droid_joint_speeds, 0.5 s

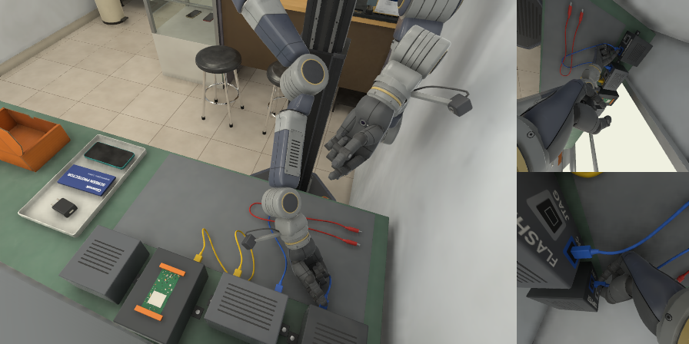R joints -56 54 92 38 -10 -37 112, 597 180 42, 70 71 -11, -21 6 -98, 0, tips 11 38 123, 16 56 126, 7 45 63, -10 43 56, -22 42 51. L joints 6 17 -10 132 20 -101 171, 469 121 338, 89 -45 -7, 7 -3 100, 8, tips 15 -30 124, 16 -64 125, 6 -44 74, -10 -41 66, -21 -40 59. Torso joints 653. Base. Camera 802 85 706, -59 -18 -78, -33 94 3

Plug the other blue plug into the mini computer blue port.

[0.01, 0.00, 0.00, -0.01, 0.00, 0.00, 0.00, 1.00, 0.001, 0.002, 0.000, 0.000, -0.002, 0.000, 0.000, 0.000, 0.000, 0.000, 0.000, 0.000, 0.000, 0.000, 0.000, 0.00, 0.00, 0.00, 0.00, 0.00, 0.00, 0.00, 0.91, 0.000, 0.000, 0.000, 0.000, 0.000, 0.000, 0.000, 0.000, 0.000, 0.000, 0.000, 0.000, 0.000, 0.000, 0.000, 0.000, 0.000, 0.000, 0.000]
